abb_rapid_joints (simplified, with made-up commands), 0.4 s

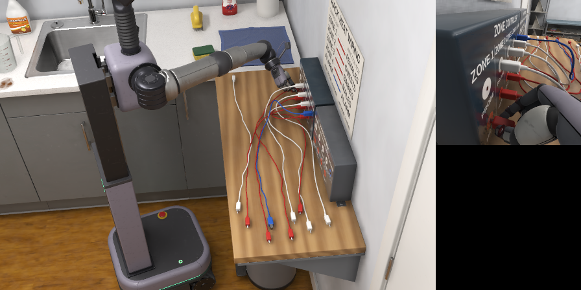R joints 89 -14 45 29 83 90 -1, 649 -58 50, 65 -25 -72, -44 -89 -8, 0, tips 9 31 103, 13 51 105, 6 38 53, -9 36 47. Torso joints 845. Base. Camera -174 -1566 1328, 23 70 -68, 93 -35 -5
MoveAbsJ [89.0,-14.4,44.9,29.4,82.6,89.9,-0.8], v10, fine, tool0;
g_MoveTo 0.5;
Set_thumb [9.2,31.3,103.1];
Set_index [13.0,50.6,105.3];
Set_middle [5.7,38.0,53.0];
Set_ring [-9.3,35.8,47.4];
Set_torso [845.3];
Set_base [0.0,0.0,0.0];

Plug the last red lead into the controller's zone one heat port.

MoveAbsJ [82.4,-19.4,46.7,11.3,80.7,88.4,-8.1], v200, fine, tool0;
g_MoveTo 0.0;
Set_thumb [16.7,61.0,87.7];
Set_index [20.4,17.6,85.6];
Set_middle [5.6,37.5,53.3];
Set_ring [-8.2,36.8,46.4];
Set_base [0.1,0.0,0.0];
